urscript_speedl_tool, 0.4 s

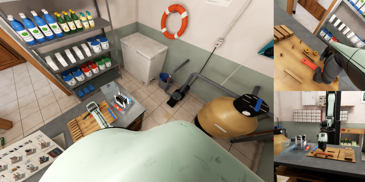R -443 896 377, 0 100 0, -70 0 71, 17, tips 22 31 129, 23 82 130, 8 52 89, -13 48 80. Base. Camera 940, 0 82 58, 100 0 0

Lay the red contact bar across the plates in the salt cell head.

speedl(in_tool([0.000, 0.000, 0.069, 0.00, 0.00, 0.00]), a=5)
rq_move(218)
set_thumb([0.000, 0.000, 0.000])
set_index([0.000, 0.000, 0.000])
set_middle([0.000, 0.000, 0.000])
set_ring([0.000, 0.000, 0.000])
set_base([0.000, 0.000, 0.000])
